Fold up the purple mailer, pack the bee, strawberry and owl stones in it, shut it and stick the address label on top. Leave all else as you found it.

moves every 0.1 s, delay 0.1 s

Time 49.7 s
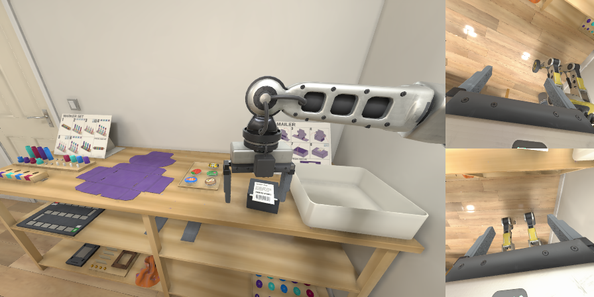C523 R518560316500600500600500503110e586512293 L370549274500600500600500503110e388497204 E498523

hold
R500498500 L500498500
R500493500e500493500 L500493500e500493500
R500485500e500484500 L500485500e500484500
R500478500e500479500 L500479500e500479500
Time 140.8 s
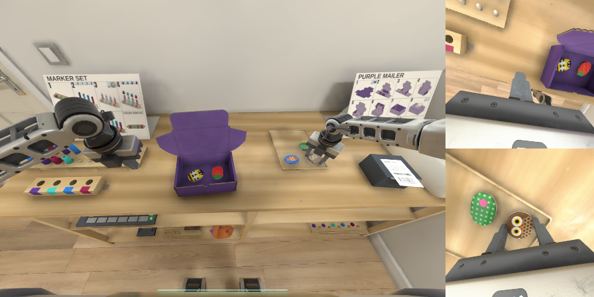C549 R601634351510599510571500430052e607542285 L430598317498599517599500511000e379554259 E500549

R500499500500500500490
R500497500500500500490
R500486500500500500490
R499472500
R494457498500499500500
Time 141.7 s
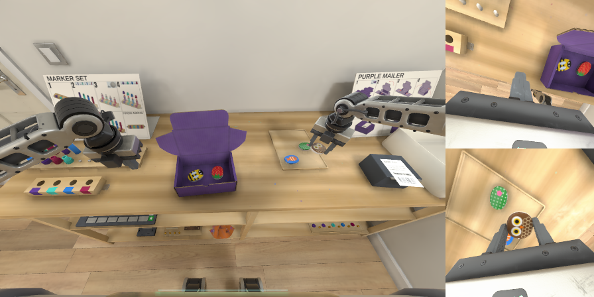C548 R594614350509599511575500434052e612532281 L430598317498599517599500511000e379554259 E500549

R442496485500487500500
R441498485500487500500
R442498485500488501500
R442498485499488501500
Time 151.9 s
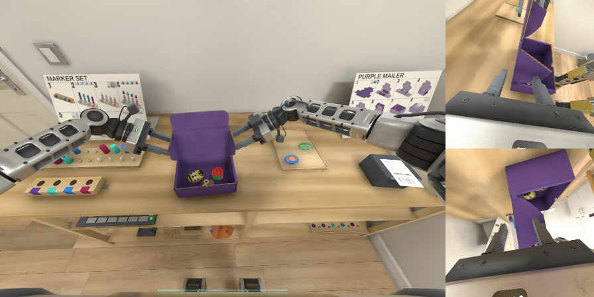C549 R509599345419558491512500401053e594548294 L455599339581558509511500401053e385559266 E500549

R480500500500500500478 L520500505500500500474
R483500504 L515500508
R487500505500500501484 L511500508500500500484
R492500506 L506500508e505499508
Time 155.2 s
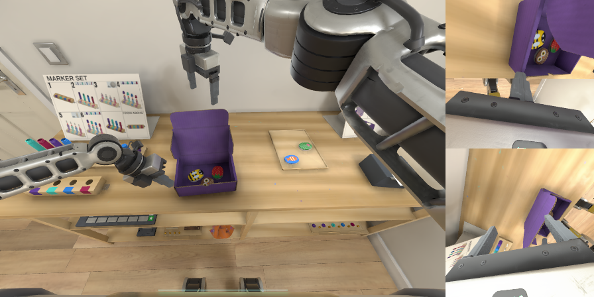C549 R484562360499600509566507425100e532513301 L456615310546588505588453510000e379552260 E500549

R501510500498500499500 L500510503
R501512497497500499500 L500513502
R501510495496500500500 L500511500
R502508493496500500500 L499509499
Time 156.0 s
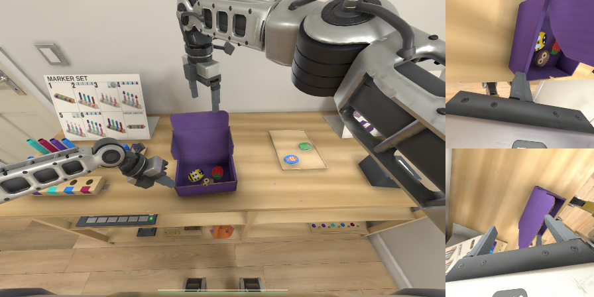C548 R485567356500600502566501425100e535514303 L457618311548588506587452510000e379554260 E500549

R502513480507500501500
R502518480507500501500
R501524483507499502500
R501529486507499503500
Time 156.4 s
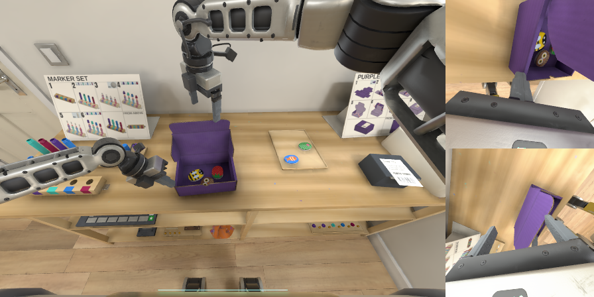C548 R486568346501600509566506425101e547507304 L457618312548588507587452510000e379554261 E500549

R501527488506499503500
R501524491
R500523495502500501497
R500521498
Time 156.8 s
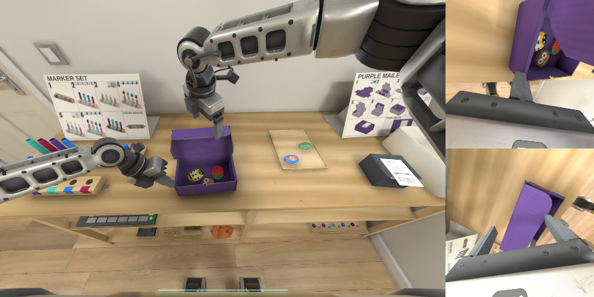C548 R487578340498599516566513426100e552508304 L457618311548587506587452510000e379554260 E500549

R500518498501500500490
R501516494
R503516489501499501490
R504518485
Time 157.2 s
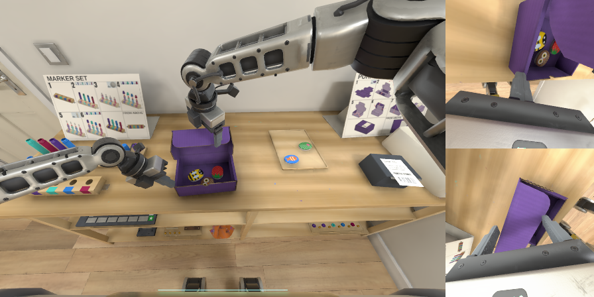C548 R487586338499598517566514426090e553510305 L457618311548588506587452510000e379554260 E500549

R506520483502500500496
R506522483503500500500
R505524482504500500500
R504526483506500500500
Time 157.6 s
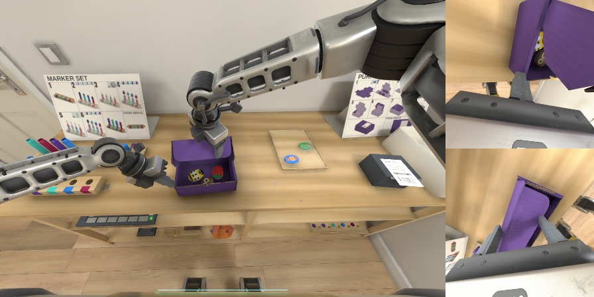C548 R489593331497598520566517427077e555511305 L457618311548588506587452510000e379554260 E500549

R503527485508500500500
R501527489508499500500
R500526492506499500503
R500523495505500500500e487507501
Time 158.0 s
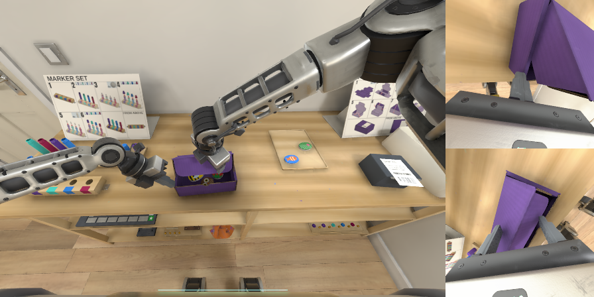C548 R490602324496595530565525429077e553512306 L457618311548588506587452510000e379554260 E500549

R501521495504500500500e489508501
R501516488498499499500
R502512480492499498500
R503512476489500498500
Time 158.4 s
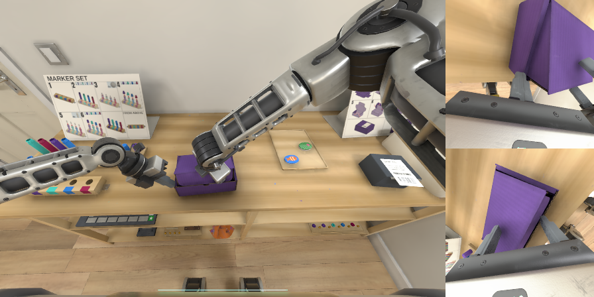C548 R490611320496594535565529430082e550515306 L457618311548588506587452510000e379554260 E500549

R503515477489500498500
R502514484491499499500
R500512491493500499500
R500510496495500499500
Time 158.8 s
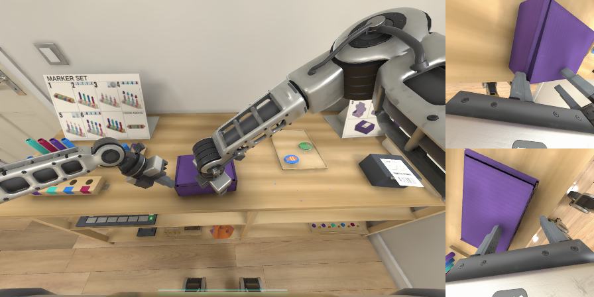C548 R491616311497598521566518427081e550519307 L457618311548588506587452510000e379554260 E500549

R500507499 L499507499
R500492501501500500500 L499502499499501502500
R503475502504500500496 L498496500500502502500
R515463505505502501500 L497488501501506503500
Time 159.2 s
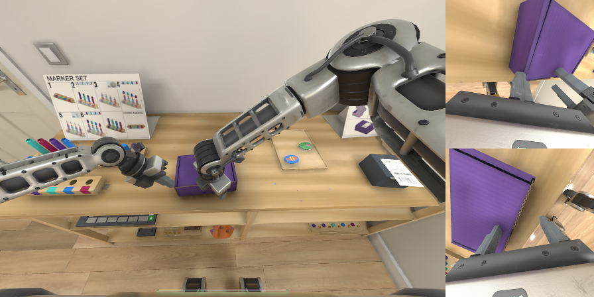C549 R492617309498598518566515426081e550520307 L457618311547588505587452510000e379554260 E500549

R531463508505504502494e533466492 L495482502502510504500
R545475512503506502500 L494484503503513504500
R555489514501508502494 L493488503503514504500
R559496515500509502500 L493492504503514504500
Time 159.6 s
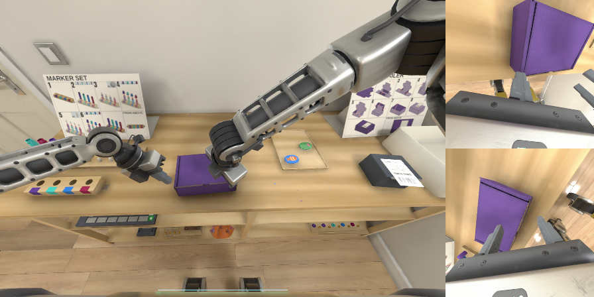C548 R503603313497597525562521424071e564508304 L455612312544590502590456497000e379552261 E500549

R559497515500508502495e565509481 L494493504503514504500
R559497515500508502500e568520475 L493494503504514505500
R560497515500508502493e567525467 L493496503504514505500
R560497514501508502500e559523461 L493497503503515504500
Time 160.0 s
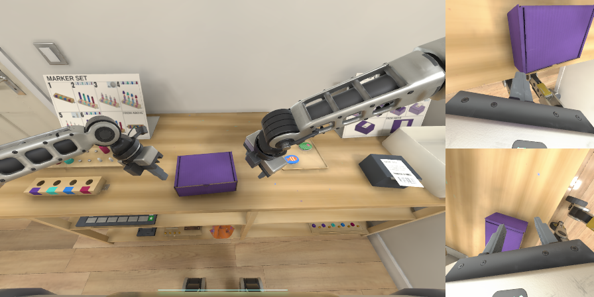C549 R529601319496597525551524417060e592511295 L452609313538593498590463476000e380550264 E500549

R560496515501509501495e551520458 L493497504503515504500
R560496515500509501500e540514459 L493496504503514504500
R560496515500508502494e533511459 L493497504503514504500
R560497514501508502500 L493498504503514504500
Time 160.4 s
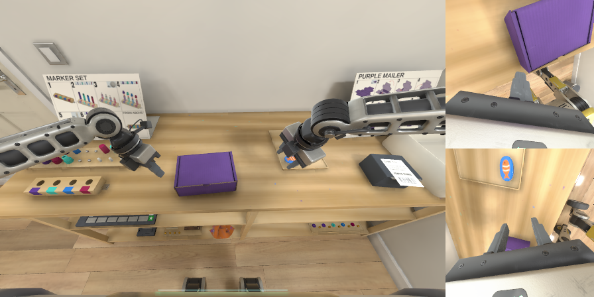C549 R554600326497596526540525412048e614519278 L449607315531595495584470455000e381550266 E500549

R560497511501509502497 L493498503503514504500
R559498503503508502500 L493497503504514504500
R559500494505507501500 L493497504504514504500
R559503486506507501500 L493497504503514505500
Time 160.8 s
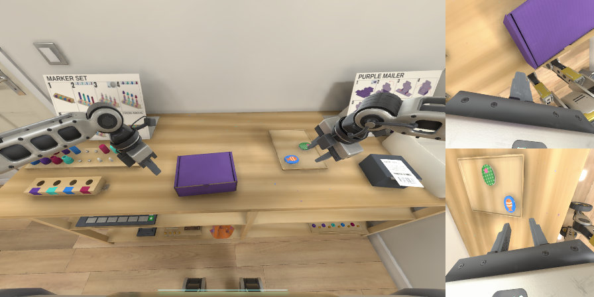C549 R580598330496596529528529408039e625524260 L446606316525597494574477437000e382549268 E500549

R558503483506508501496 L493497504503514505500
R557504481506507501500 L493497504503514504500
R557504480506507501500 L493497504503514504500e500494503
R557504479507507502500 L493497505504514504500
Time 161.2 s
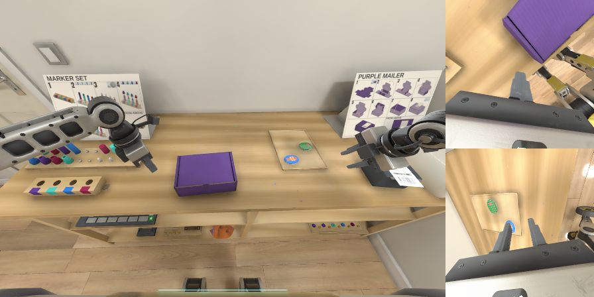C549 R605600323498593537518537409035e630532236 L443604318517598494560485421000e383548270 E500549

R557503480507507502496 L493497505504514504500
R557503480506507501500 L493497504503514504500
R558503480506507501500e493511471 L493497504503514504500
R558503480507507501500e493511476 L493497505503514504500
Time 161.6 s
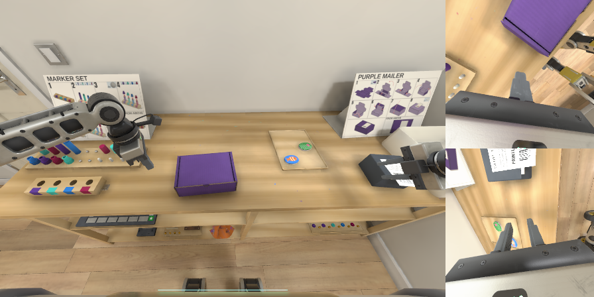C549 R630601314500588547507546412031e628537218 L440603320510599496543492410000e383547271 E500549

R557505481508507501497e494510483 L493497504503514504500
R554509483511506501500e494514487 L493497505503514505500
R547515487515506501500e493520489 L493497505503513504500
R529519494516504499500 L495497504503511503500
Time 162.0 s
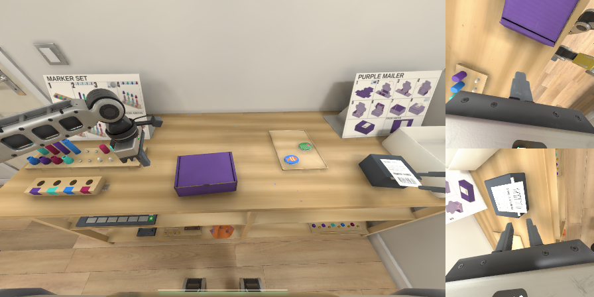C549 R654603306503582557497558418028e626542210 L436602322503600499523499403000e383545272 E500549

R511518501515501498500 L496498502502507502500
R501511503509500499500 L498499501501503501500
hold
hold
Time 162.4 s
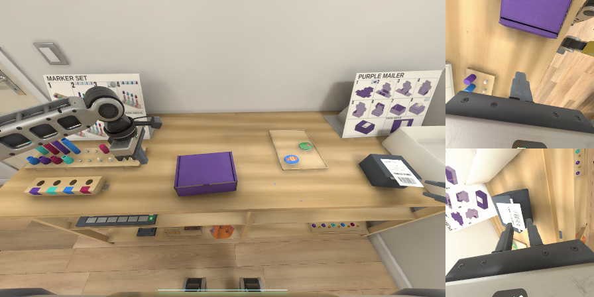C549 R662610305505569572495572431028e622551207 L435601323500600502512502401000e383545272 E500549

L499500500500500500500
hold
R500501502
R499506508501500500500
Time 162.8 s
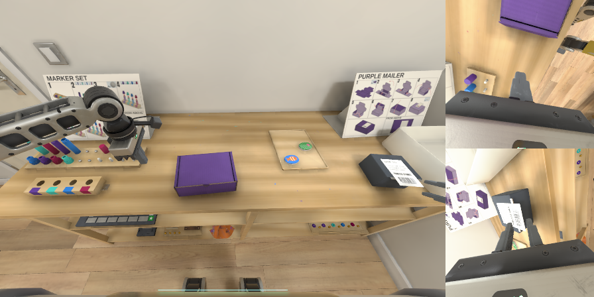C549 R662610305505569573495573432028e622551207 L435601323500600502511502401000e383545272 E500549

R497511515501501500500
R498512516
R501509514e498515512
R502506512500500500496e490533509
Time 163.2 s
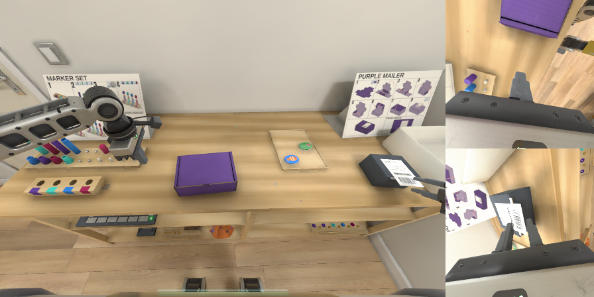C549 R661614311506568573494573432028e624551212 L435601323500600502512502401000e383545272 E500549

R500500510e492524507
R499494507500500500475e499506504
R500493504e502497501
Re501499500
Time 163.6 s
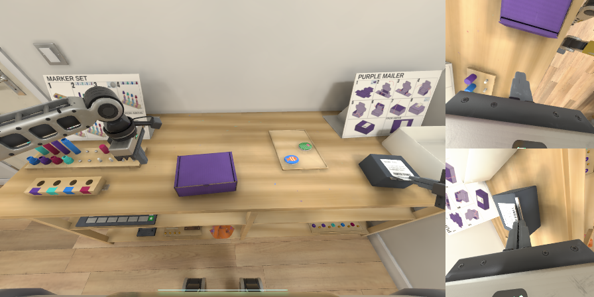C549 R662613315506568573494574433000e621560215 L435601323500600502512502401000e383545272 E500549

R500501499499500500500 L501500500
hold
R500499499
R500497500
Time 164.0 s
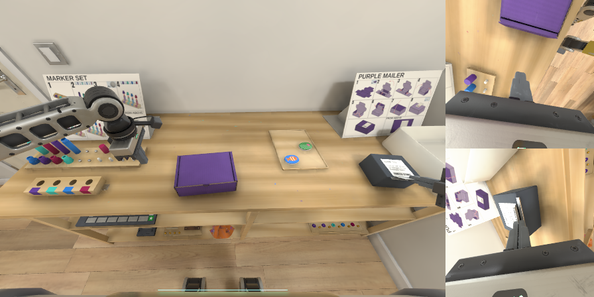C549 R662613315506568573494573432000e622559215 L435601323500600502511502401000e383545272 E500549

R500492502
R500485505
R501480508
R499475509e504490502
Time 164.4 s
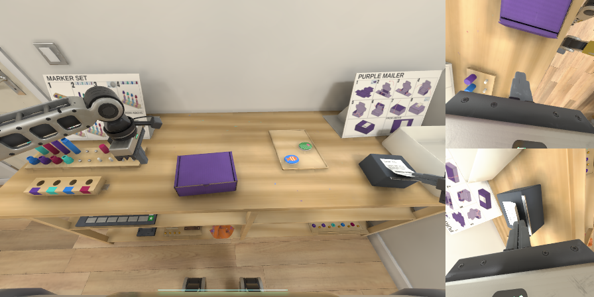C548 R662609316506568573494573432000e623557215 L435601323500600502512502401000e383545272 E500549

R490462508e503489497
R478455507e501489491
R459468509500499500500e500492490
R445486512500498500500e500495493
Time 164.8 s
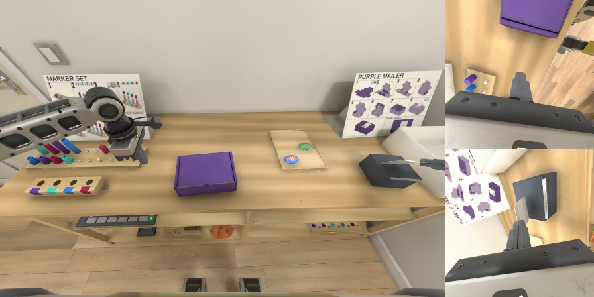C549 R655593320506568573495573432000e624553214 L435601323500600502512502401000e383545272 E500549

R439497514501498500500e502491498
R438500514501498500500e507479505
R437501514500498501500e511470513
R437501514500497501500e511470523
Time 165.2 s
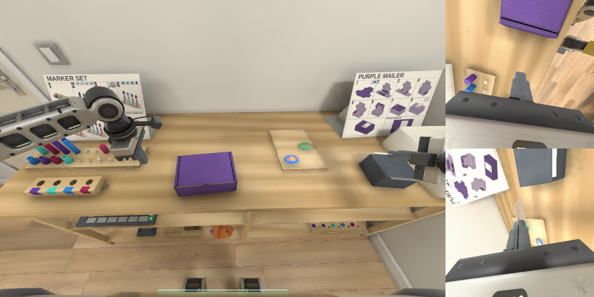C549 R633592325505568573497573432000e625547213 L435601323500600502512502401000e383545272 E500549

R437501514e510472531
R437501514500498501500e509474539
R437501514500498501500e505481547
R438501514500498501500
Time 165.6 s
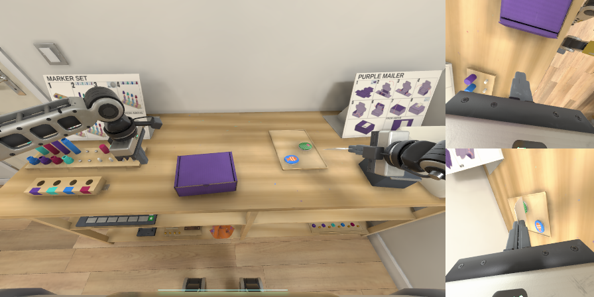C549 R602592331501568573499573432000e630535226 L435601323500600502512502401000e383545272 E500549

R438501514
R438501514500498500500
R437500514
R437501511500498500500
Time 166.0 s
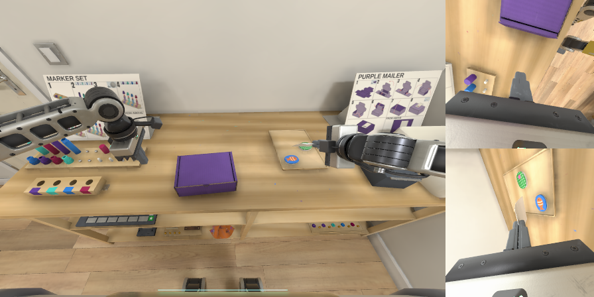C549 R575593337499568573501573432000e628530250 L435601323500600502512502401000e383545272 E500549

R437501505500498501500
R437500499500498501500
R436500492500498500500e461503553
R437501488500497500500e454504549
